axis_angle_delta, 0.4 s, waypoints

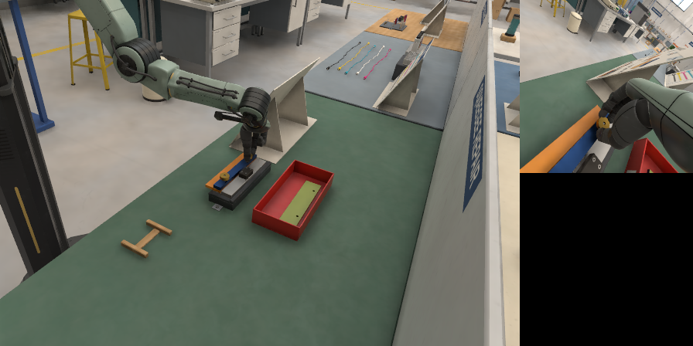R 555 -267 75, -1 0 -100, 55 83 -1, 19, tips 18 36 148, 31 74 150, 8 74 149, -14 49 76. Base. Camera 118 -1179 712, 38 72 -57, 91 -41 10

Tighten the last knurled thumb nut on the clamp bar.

position: 0.0 0.1 0.0; rotation: -0.01 -0.01 -1.00 36.5; gripper: 0.5; thumb: 0.2 1.0 -0.3; index: -0.1 -0.5 -0.2; middle: 0.0 -0.4 -0.1; ring: 0.0 0.1 -0.4
base: 0.0 0.0 0.0
